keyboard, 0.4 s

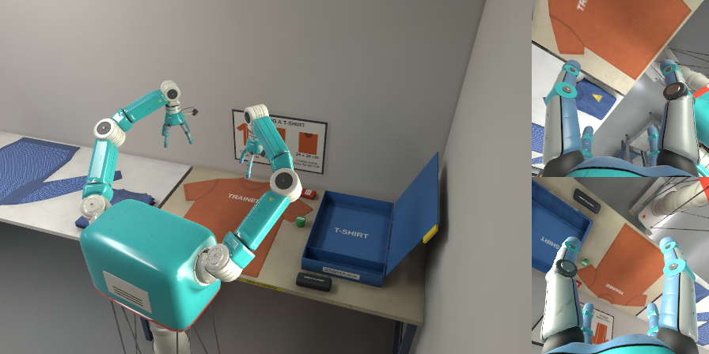R -37 908 1357, 0 100 0, -88 0 48, 126, tips 0 -73 123, 72 0 123, 0 72 123, -72 0 123. L -385 919 1596, 0 100 0, 88 0 -48, 126, tips 0 73 123, 73 0 123, 0 -73 123, -73 0 123. Base. Camera 1456, 0 58 82, 100 1 0

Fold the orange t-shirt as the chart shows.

L> w1 B 4 -7 7.8
